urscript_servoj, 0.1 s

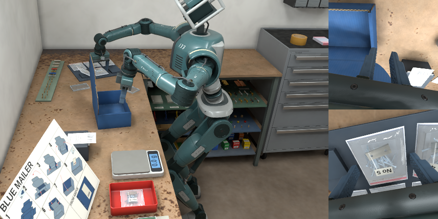R joints 87 47 -97 77 80 -81 93, 560 -347 26, 9 -16 -98, 88 47 0, 92. L joints 103 71 -88 123 92 -92 52, 403 290 172, 20 0 -98, 1 100 0, 24. Torso joints 318. Base. Camera 371 1665 913, -10 -86 -50, -99 8 6
servoj([1.5248, 0.8219, -1.7009, 1.3389, 1.3893, -1.4136, 1.6290]) # right
rq_move(42) # right
servoj([1.7988, 1.2338, -1.5351, 2.1451, 1.6095, -1.6124, 0.9032]) # left
rq_move(198) # left
set_torso([0.318])
set_base([0.000, 0.000, 0.0000])

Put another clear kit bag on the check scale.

servoj([1.5238, 0.8252, -1.6983, 1.3399, 1.3928, -1.4099, 1.6209]) # right
rq_move(70) # right
set_base([0.000, 0.000, -0.0003])
